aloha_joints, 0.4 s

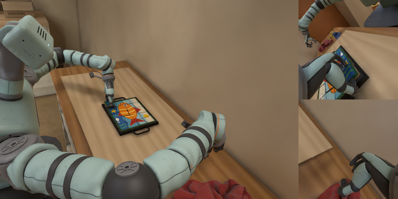R joints 123 85 -105 88 112 -56 38, 653 -359 125, 0 0 -100, 100 10 0, 29, tips 13 11 91, 13 68 91, 5 37 62. L joints 76 76 -52 111 140 -78 -24, 476 170 41, -4 -1 -100, 7 100 -1, 25, tips 13 -13 91, 14 -65 92, 6 -37 53. Torso joints 124. Base. Camera 190 -632 627, 47 70 -54, 86 -50 10
[1.329, 1.321, -0.910, 1.937, 2.438, -1.369, -0.415, 0.31, 0.013, -0.013, 0.091, 0.014, -0.065, 0.092, 0.006, -0.037, 0.053, 2.138, 1.487, -1.839, 1.531, 1.956, -0.977, 0.671, 0.36, 0.013, 0.011, 0.091, 0.013, 0.068, 0.091, 0.005, 0.037, 0.062, 0.124, 0.000, 0.000, 0.000]

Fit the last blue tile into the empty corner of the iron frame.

[1.309, 1.313, -0.912, 1.931, 2.426, -1.360, -0.430, 0.13, 0.013, -0.020, 0.089, 0.014, -0.057, 0.090, 0.006, -0.037, 0.053, 2.138, 1.487, -1.839, 1.531, 1.956, -0.977, 0.671, 0.37, 0.013, 0.010, 0.091, 0.013, 0.069, 0.091, 0.005, 0.037, 0.062, 0.124, 0.000, 0.000, 0.000]
